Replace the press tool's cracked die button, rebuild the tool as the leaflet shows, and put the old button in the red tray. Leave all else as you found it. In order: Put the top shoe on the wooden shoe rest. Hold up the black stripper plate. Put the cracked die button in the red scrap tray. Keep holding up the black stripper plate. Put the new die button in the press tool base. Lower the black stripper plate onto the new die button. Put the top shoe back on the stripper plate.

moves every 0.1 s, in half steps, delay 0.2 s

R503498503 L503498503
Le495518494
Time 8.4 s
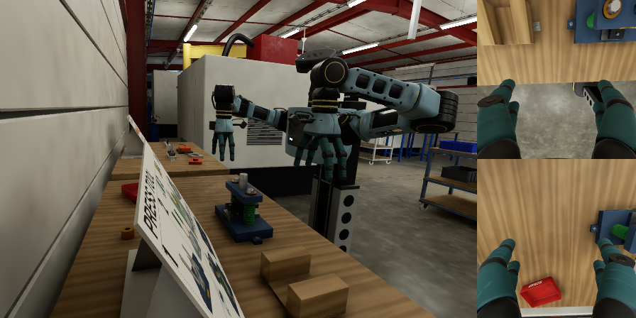C511 R486541479500600500533500406112t519434631i519566631m481566631r481434631e498496554 L551532399500600500467500594111t519566631i519434631m481434631r481566631e624495412

Le490536488
Le487548484
Le483554483
Le483546485
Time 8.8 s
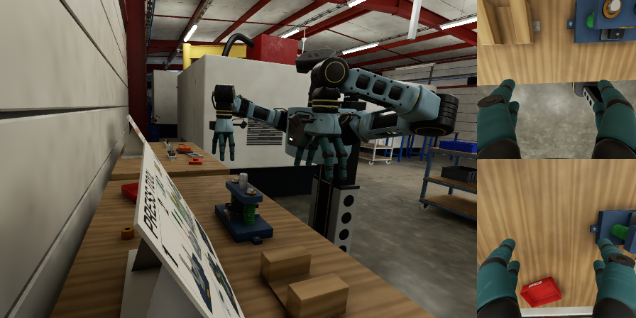C511 R486541479500600500534500406112t519434631i519566631m481566631r481434631e498496554 L551532399500600501466499594111t519566631i519434631m481434631r481566631e624499411

Le481538487
hold
Le488522492
hold
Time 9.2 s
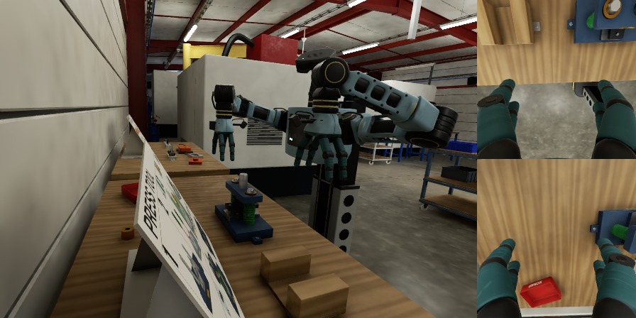C511 R486541479500600500534500406112t519434631i519566631m481566631r481434631e498496554 L551532399500600500467500594111t519566631i519434631m481434631r481566631e622505409

Re500502497 Le488522494
hold
hold
R503498529500490500500t500506500i500494500m500494500r500506500 L494498528500494500500t500494500i500506500m500506500r500494500
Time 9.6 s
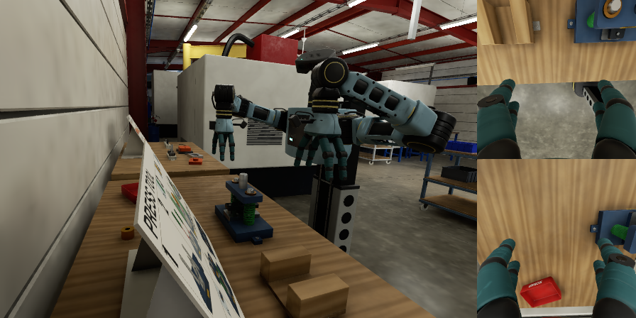C511 R486541479500600500534500406112t519434631i519566631m481566631r481434631e498497554 L551532399500600500467500594111t519566631i519434631m481434631r481566631e621508408

R506496555500480500500t500512500i500488500m500488500r500512500 L487498554500486500500t500488500i500512500m500512500r500488500e487506493
R509494591500468500500t500511500 L478498590500474500500t500488500i500512500m500512500r500488500
R512492614500460500500t500511499i500489499m500489499r500511499e466500610 L472498615500466500500t500490500i500511500m500511500r500489500
R514492628500454500500t500511500i500489500m500489500r500511500e470498622 L469498633500462500500t500493501i500511502m500511502r500489502
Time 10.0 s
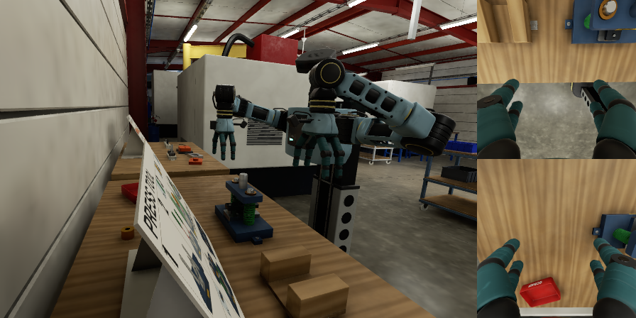C511 R487541485500600500541500409095t519445631i519556632m481556632r481444632e495497561 L549532405500600500461500592095t519555631i519444631m481444631r481556631e619509408

R514490635502450499500t500511500i500489500m500489500r500511500 L468498642500460500500t500497500i500503500m500503500r500497500e444486489
R516492637502448499500t500512500i500488500m500488500r500512500e488500584 L467498643500458500500t500492500i500513500m500513500r500487500e432480486
R516492637502448499500t500512500i500489500m500489500r500511500e497512626 L465498644501458502500t500481499i500528498m500528498r500472498e419472489
R516492637502450499500t500506500i500489500m500489500r500511500e507516626 L465498644503458500500t500497500i500504500m500504500r500496500e408466492
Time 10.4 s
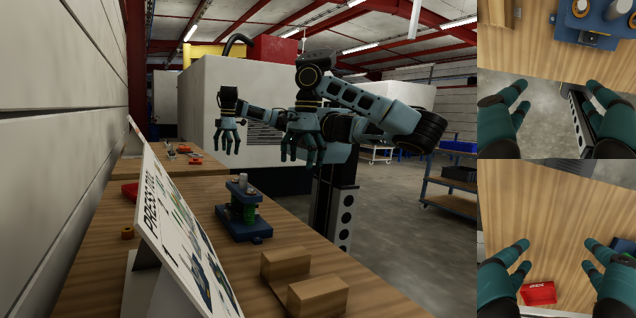C511 R488540505499600499563500422069t519458631i519544631m481544631r481456631e491497581 L544532426500600499442501582078t519548632i519453632m481453632r481547632e611507406

R515492640502450499500t500505500i500495500m500495500r500505500e515518627 L466498646503458500500t500508499i500489499m500489499r500511499
R517490638502450499500i500495500m500495500r500505500e526516623 L468498647503456500500
R516492637503448497500t500507499i500491499m500491499r500509499e534516622 L468498647503456500500
R516492637503448497500t500501500i500499500m500499500r500501500 L466498646503458500500
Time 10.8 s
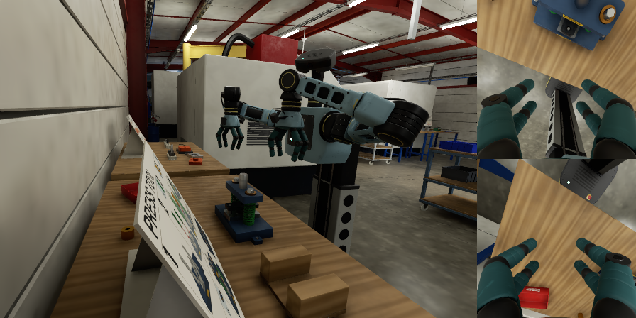C511 R491538529499600499584500445051t519467631i519534631m481534631r481466631e493499602 L537532451500600499423501564079t519548631i519453632m481453632r481547632e596502405

R516492637503448497500i500500499m500500499r500500499 L465498647503458500500e372442542
R516492637502450499500i500502500m500502500r500498500 L465500647503458500500
R517492635503450500500 L465498647503458500500
R517492635503450500500 L466498646501458502500
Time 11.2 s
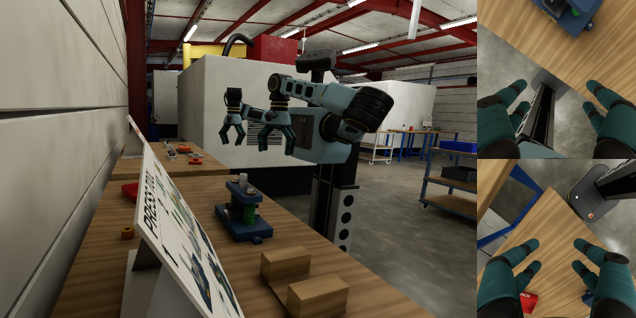C511 R493537550500600499596500471048t519468631i519532631m481532631r481468631e501502621 L532532473500600499411501545082t519549631i519451631m481451631r481549631e576493411

R517492628503450500500 L466498646501458502500
R516492611502456499500 L466500646503458500500
R512494588503466497500 L468500645504458502500e409456610
R508494558502478499500 L467500640504458502500
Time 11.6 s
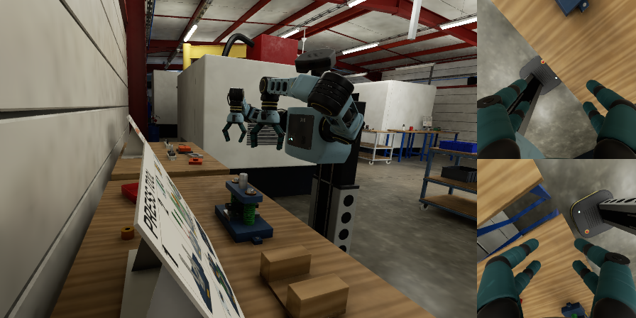C511 R495536569499600499600501496049t519468631i519532631m481532631r481468631e515506637 L526532496501600498403501523082t519549631i519451631m481451631r481549631e557485424

L469500633503460503500
L474500614503466503500
L481500590504472502500
L488498559
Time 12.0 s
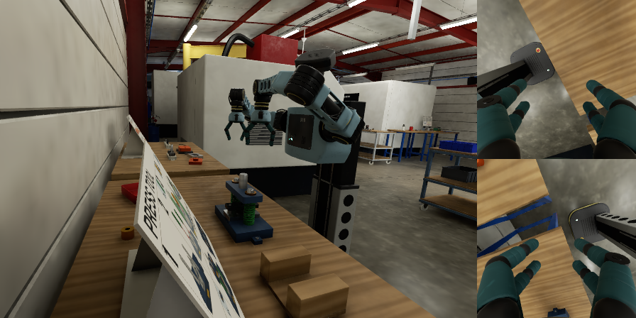C511 R495536575500600499600500503049t519468631i519532631m481532631r481468631e521507642 L521532516501600498400501503082t519549631i519451631m481451631r481549631e545479442

hold
hold
hold
hold
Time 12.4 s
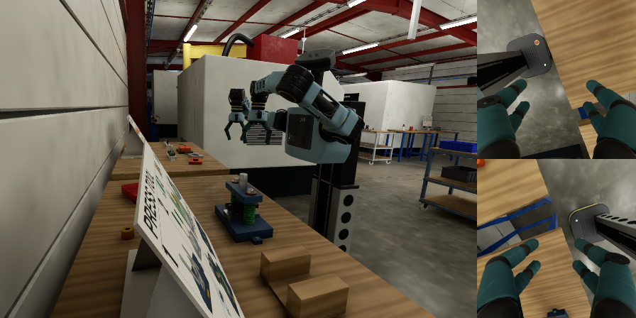C511 R495536575500600499600500503049t519468631i519532631m481532631r481468631e521507642 L519532521500600499400500497082t519549631i519451631m481451631r481549631e543478448

hold
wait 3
R506498498 L505498496
hold
hold
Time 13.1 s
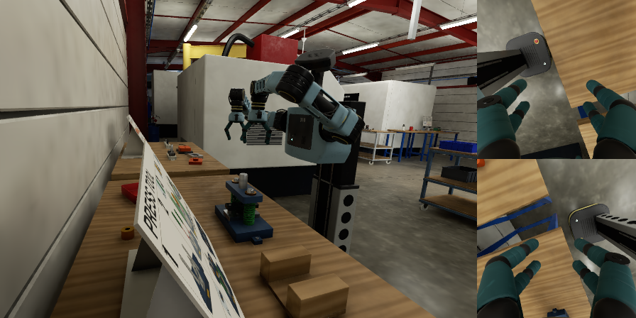C511 R495536574500600499600500503049t519468631i519532631m481532631r481468631e521507642 L519532521500600500400500497082t519549631i519451631m481451631r481549631e543478448

hold
hold
B502502502
B508507507
B517515516
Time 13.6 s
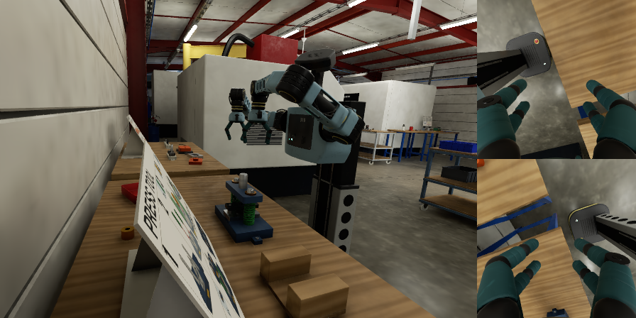C511 R496536574500600499600500503049t519468631i519532631m481532631r481468631e520507641 L520532521500600500400500497082t519549631i519451631m481451631r481549631e543478448

B526523524
R497498487503500500500 L499502488 B534531531
B540537537
L502500496500500500500 B545542543
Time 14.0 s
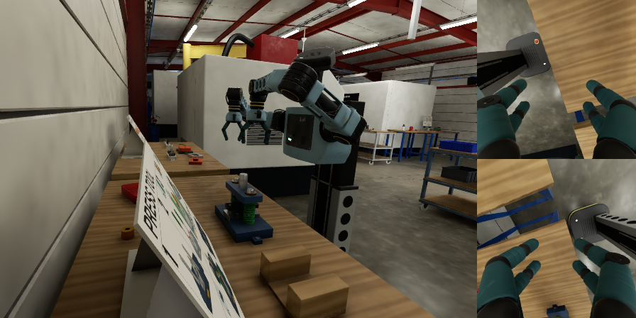C511 R487535556500600499600500509049t519468631i519532631m481532631r481468631e507506624 L515532505500600500400500491082t519549631i519451631m481451631r481549631e543478432

B548545546
B549546547
B549546546
B547544545
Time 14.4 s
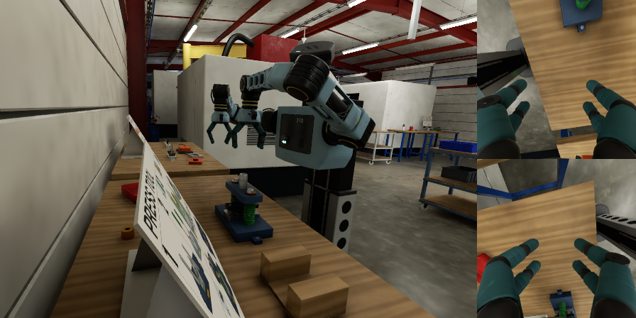C511 R475535523500600500598500520049t519468631i519532631m481532631r481468631e484506588 L508532475500600500402500480082t519549631i519451631m481451631r481549631e544478403

B544541542
B539536537
B532529530
B524521522
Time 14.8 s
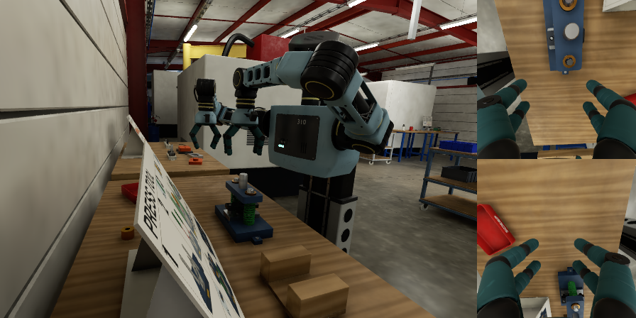C511 R465535479500600500594500534049t519468631i519532631m481532631r481468631e468506552 L504532437500600500406500466082t519549631i519451631m481451631r481549631e549478375

R503500508 L503498508 B516514514
B507506506
hold
hold
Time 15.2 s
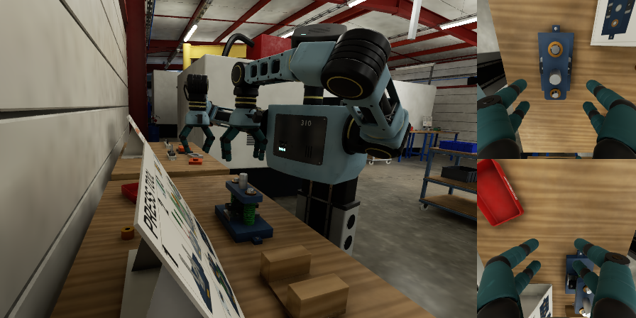C511 R463535465500600500592500538049t519468631i519532631m481532631r481468631e463506538 L505532424500600500408500462082t519549631i519451631m481451631r481549631e552478365

hold
hold
hold
hold
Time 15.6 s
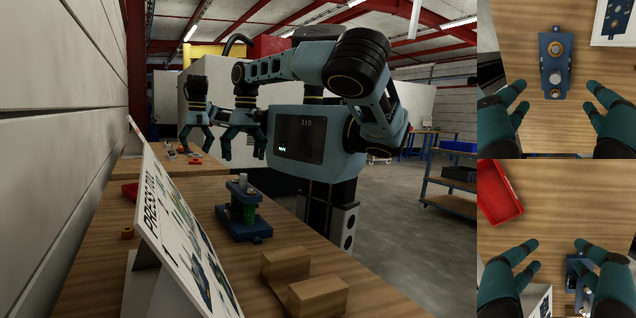C511 R463536466500600500592500538049t519468631i519532631m481532631r481468631e462506538 L504532425500600500408500462082t519549631i519451631m481451631r481549631e552478365

hold
hold
E492504
E469517
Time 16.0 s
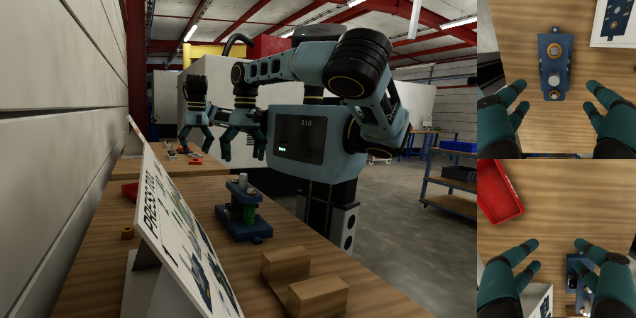C511 R463536466500600500592500538049t519468631i519532631m481532631r481468631e462506538 L504532425500600500408500462082t519549631i519451631m481451631r481549631e552478365

E435535
E403552
E382563
E379565
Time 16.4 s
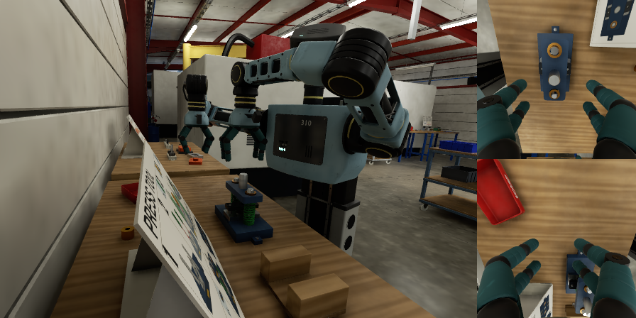C511 R463536466500600500592500538049t519468631i519532631m481532631r481468631e462506538 L504532425500600500408500462082t519549631i519451631m481451631r481549631e552478365

E394557
E426540
hold
hold
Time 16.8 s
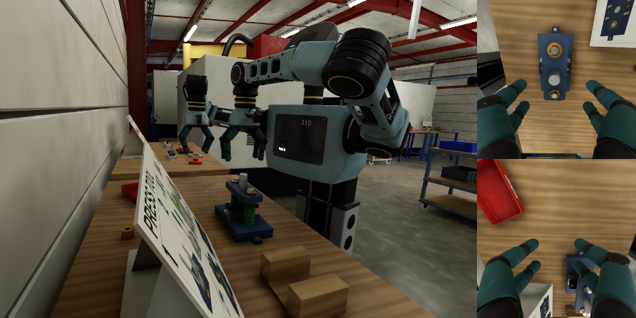C511 R463536466500600500592500538049t519468631i519532631m481532631r481468631e462506538 L504532425500600500408500462082t519549631i519451631m481451631r481549631e552478365

hold
hold
hold
hold
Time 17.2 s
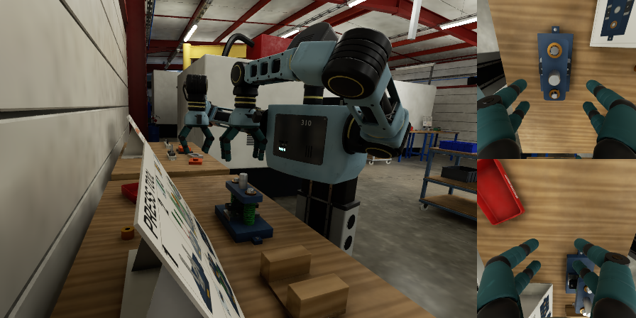C511 R463536466500600500592500538049t519468631i519532631m481532631r481468631e462506538 L504532425500600500408500462082t519549631i519451631m481451631r481549631e552478365

L503504499t500498500i500501500m500501500r500499500
L505522499t500494500i500505500m500505500r500495500
L510546499
L513578498i500505500m500505500r500495500
L513600498t500493500i500509500m500509500r500491500
L510602499t500499500i500502500m500502500r500498500
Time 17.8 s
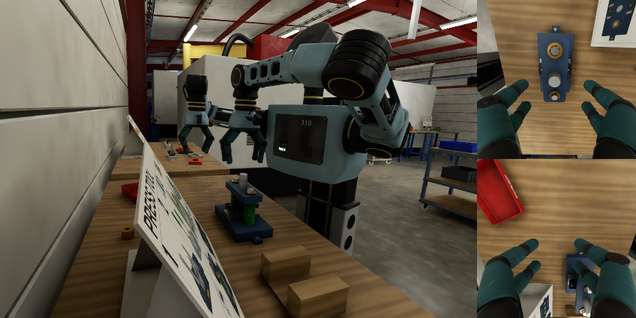C511 R463536466500600500592500538049t519468631i519532631m481532631r481468631e462506538 L505538425500600500408500462072t519544631i519455631m481455631r481545631e551480364

L507590500t500501500
L504570500
L504552500
L504530500i500499500m500499500r500501500
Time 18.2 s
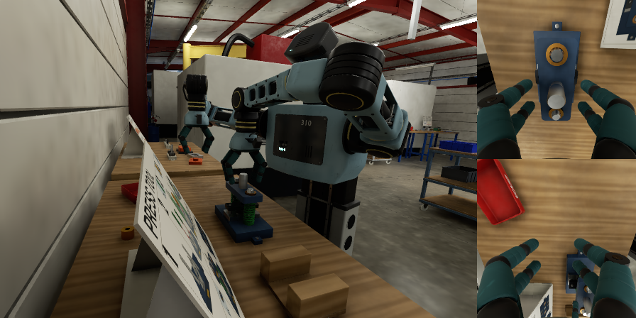C511 R463536466500600500592500538049t519468631i519532631m481532631r481468631e462506538 L506551425500600500408500462068t519542631i519458631m481458631r481542631e549486363

hold
hold
L503502499t500493500i500506500m500506500r500494500
L503500499t500496500i500504500m500504500r500496500
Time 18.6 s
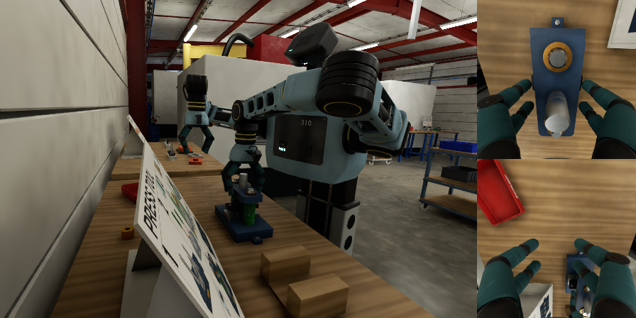C511 R463536466500600500592500538049t519468631i519532631m481532631r481468631e462506538 L506556425500600500408500462069t519543631i519457631m481457631r481543631e548487363

Lt500487499i500520498m500520498r500480498
Lt500495500i500505500m500505500r500495500
Lt500499500
Lt500487498i500519496m500519496r500480496
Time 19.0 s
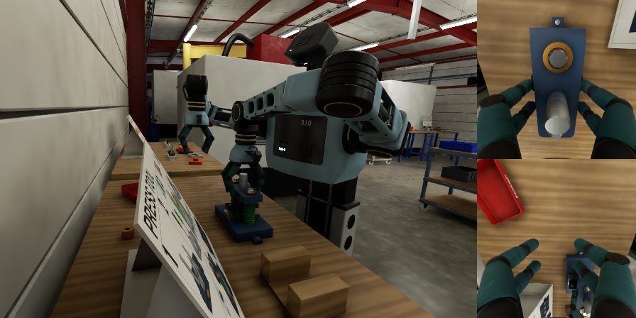C511 R463536466500600500592500538049t519468631i519532631m481532631r481468631e462506538 L506557425500600500408500462057t519537631i519464631m481463631r481537631e548487362

Lt500475494i500537488m500537488r500463488
Lt500468491i500546481m500546481r500454481
L503496499t500469491
L503478499
L503458499t500470491
L503432499t500471491i500544482m500544482r500456482
L505410499
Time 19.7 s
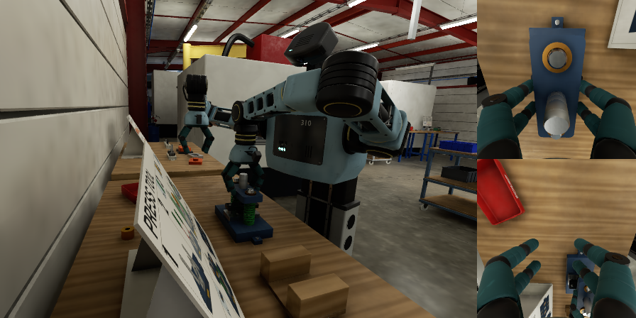C511 R463536466500600500592500538049t519468631i519532631m481532631r481468631e462507538 L506556424500600500407500462053t519535630i519466631m481465631r481535631e549487362

L512394484t500471492i500543483m500543483r500457483
L520376461
L533396427
L545428397
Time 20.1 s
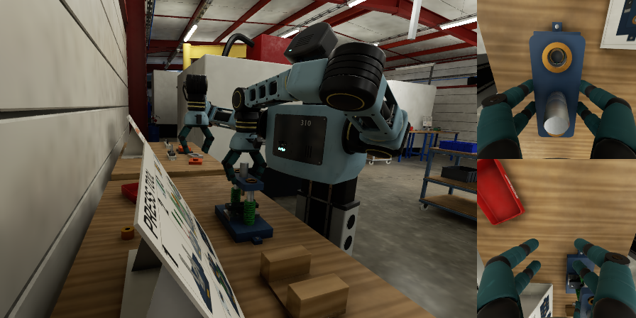C511 R463536466500600500592500538049t519468631i519532631m481532631r481468631e462506538 L507542422500600500408500462053t519535630i519465631m481465631r481535631e553482361

L556466375500502500500
L559488365e613528429
L561502362e617534436
L560510364e619538446
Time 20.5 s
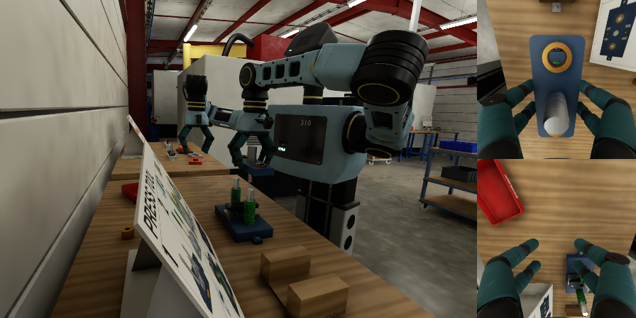C511 R463536466500600500592500538049t519468631i519532631m481532631r481468631e462507538 L513534408500600501407500462053t519535630i519465631m481465631r481535631e568483351

L559516365e621544454
L561520366e617548466
L559524365e615548476
L558528367e610548485
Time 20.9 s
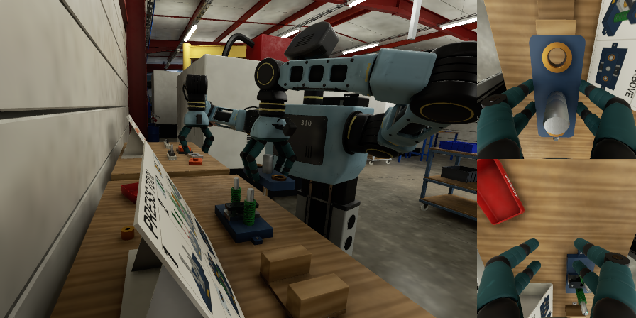C511 R463536466500600500592500538049t519468631i519532631m481532631r481468631e463506538 L522538384499600501407500463053t519535630i519465631m481465631r481535631e587490343

L556542375e599550492
L551558386t500472492i500542483r500458483e586548499
L540584415e564546500
L528602443e541542501
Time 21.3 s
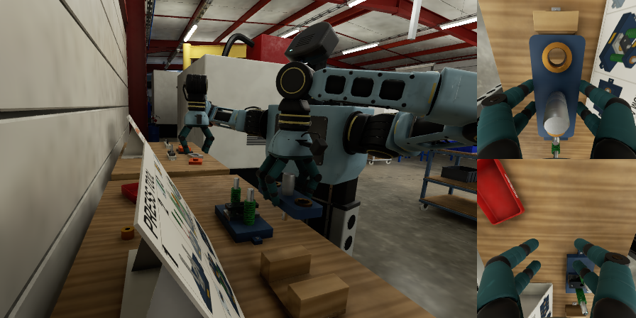C511 R463535465500600500592500538049t519468631i519532631m481532631r481468631e463507538 L530543365499600501407500463053t519535630i519465631m481465631r481535631e604498341

L517600471e519536499
L509584489e510524499
L505560499
L502548504t500478495i500533490m500533490r500467490
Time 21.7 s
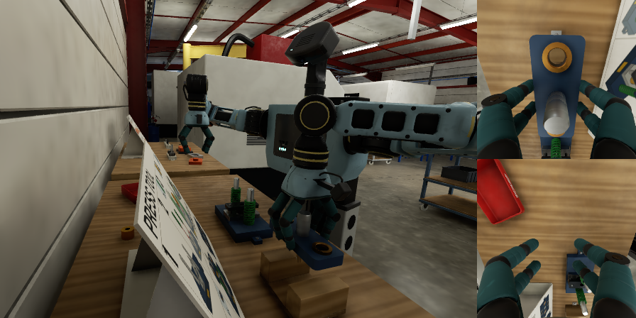C511 R463535465500600500592500538049t519468631i519532631m481532631r481468631e463506538 L534560355500600501407501463053t519535630i519465631m481465631r481535631e609505341

L502528504t500493499i500512498m500512498r500488498
Lt500501500i500499500m500499500r500501500
Lt500503500i500497500m500497500r500503500
Lt500505500i500495500m500495500r500505500
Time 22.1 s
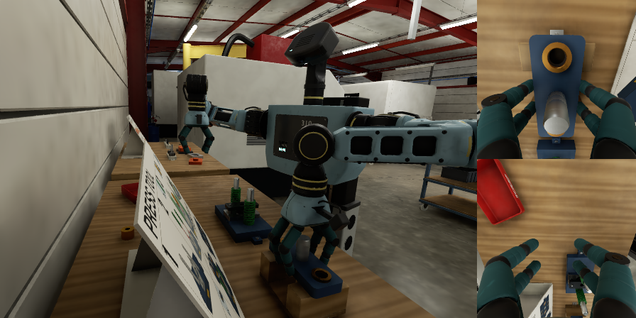C511 R463535466500600500592500538049t519468631i519532631m481532631r481468631e462507538 L534568355500600500407500463054t519535630i519464631m481464631r481535631e609506341

Lt500505500i500495500m500495500r500505500
Lt500503501
Li500498500m500498500r500501500
hold
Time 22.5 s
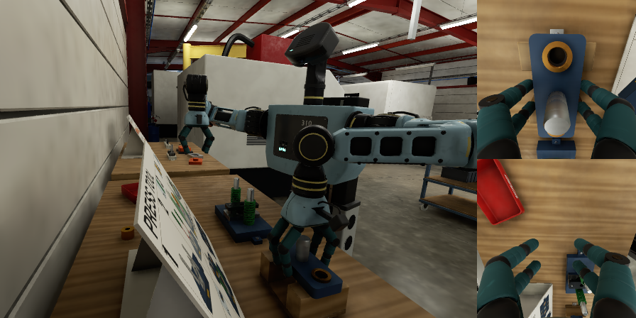C511 R463536466500600500592500538049t519468631i519532631m481532631r481468631e462507538 L534568356500600500407500463066t519542631i519459631m481459631r481541631e609506341

hold
L502474501t500506500i500494500m500494500r500506500
L499450506t500518500i500482500m500482500r500518500
L491428527t500519500i500480500m500480500r500520500
L480422555
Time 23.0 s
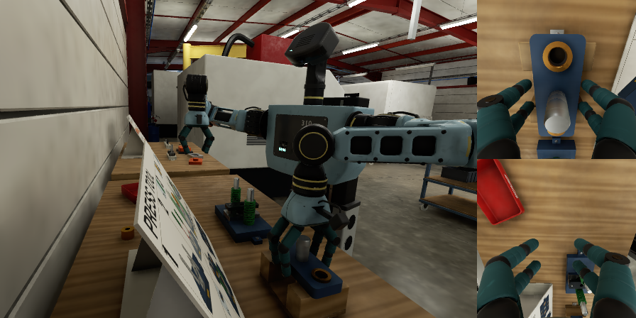C511 R463536466500600500592500538049t519468631i519532631m481532631r481468631e462507538 L534565356500600500407500463079t519549632i519453631m481453631r481547631e609506341

L466440587
L457464611
L452482624e396464500
L449492632
